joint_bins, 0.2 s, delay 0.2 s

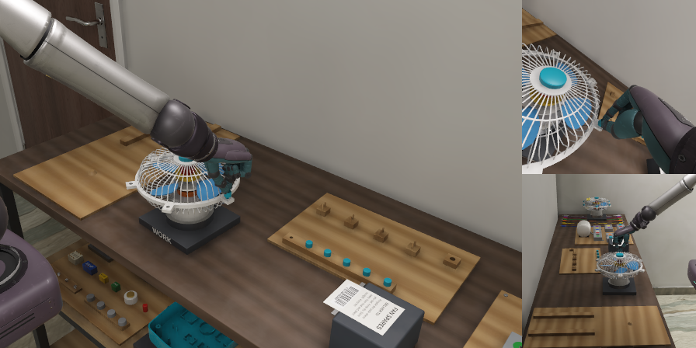R joints 30 10 0 121 70 19 -88, 485 -157 157, 14 -1 -99, 99 -7 14, 0, tips 15 40 124, 17 51 125, 6 43 69, -10 41 61, -21 40 55. Torso joints 635. Base. Camera -213 -782 751, 68 52 -52, 63 -78 3

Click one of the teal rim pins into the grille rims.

127 128 127 127 124 128 132 1 128 131 127 128 125 127 128 128 128 128 128 128 128 128 128 128 128 128 128
